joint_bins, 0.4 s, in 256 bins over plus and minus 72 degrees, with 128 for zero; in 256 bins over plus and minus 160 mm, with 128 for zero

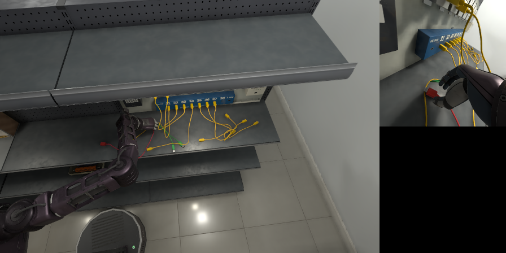R joints 95 83 -110 88 50 -67 113, 447 -574 1102, 27 1 -96, 1 -100 -1, 26, tips 12 20 105, 18 58 105, 3 59 105, -11 59 102, -23 61 92. Torso joints 836. Base. Camera -126 -645 2001, 48 -13 -87, -28 -96 -1

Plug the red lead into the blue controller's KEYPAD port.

127 127 128 126 128 130 128 82 128 128 128 128 128 128 128 128 128 128 128 128 128 128 128 128 128 128 128
